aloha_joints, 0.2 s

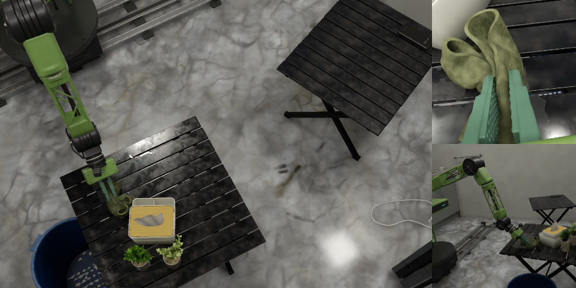R joints 6 68 94 0 -36 170, 1097 -99 522, 81 -7 -58, 1 -99 15, 13. Torso joints 489. Camera 1805 -63 2257, -37 20 -91, 50 87 -1
[0.096, 1.186, 1.636, -0.006, -0.629, 2.964, 0.13, 0.489]

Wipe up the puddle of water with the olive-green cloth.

[0.122, 1.175, 1.687, -0.005, -0.668, 2.963, 0.08, 0.489]
